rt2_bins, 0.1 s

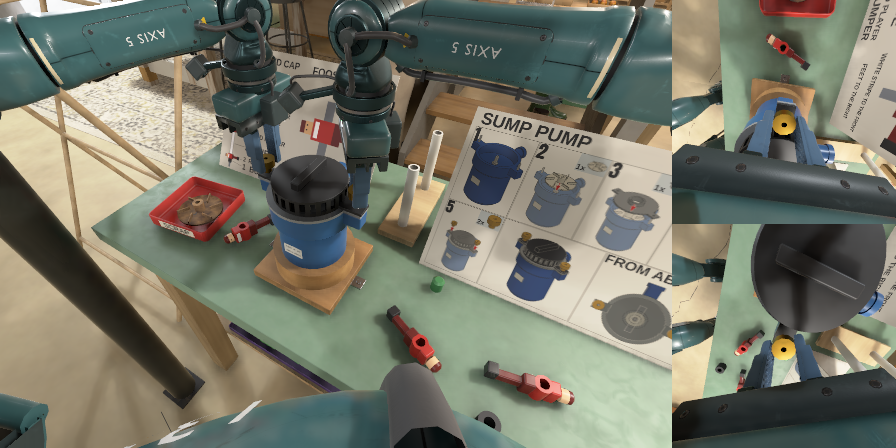R 469 56 220, 0 -1 -100, 96 28 -1, 27. L 522 214 217, 0 0 -100, 92 -38 0, 27. Base. Head 11 46. Camera 108 16 524, 68 14 -72, 20 -98 0

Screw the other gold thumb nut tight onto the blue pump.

0 127 128 127 128 128 128 255 128 128 128 128 128 128 254 128 128 128 128 128
